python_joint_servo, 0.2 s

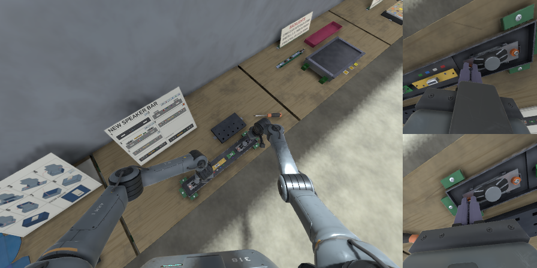R joints 25 15 -2 45 -38 -66 14, 524 -353 38, 0 0 -100, -29 96 0, 8. L joints 41 6 -92 70 -62 -42 -35, 310 -25 37, 0 0 -100, 0 100 0, 8. Torso joints 636. Base. Head -4 68. Camera 217 -4 944, 38 -3 -93, -7 -100 0
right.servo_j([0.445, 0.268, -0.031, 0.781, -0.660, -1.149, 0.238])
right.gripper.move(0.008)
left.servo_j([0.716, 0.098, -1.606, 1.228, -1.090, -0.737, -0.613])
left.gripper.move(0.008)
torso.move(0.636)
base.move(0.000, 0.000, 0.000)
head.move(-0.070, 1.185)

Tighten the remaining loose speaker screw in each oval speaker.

right.servo_j([0.400, 0.201, 0.076, 0.845, -0.467, -1.227, 0.518])
right.gripper.move(0.000)
left.servo_j([0.786, 0.078, -1.719, 1.228, -1.065, -0.653, -0.908])
left.gripper.move(0.000)
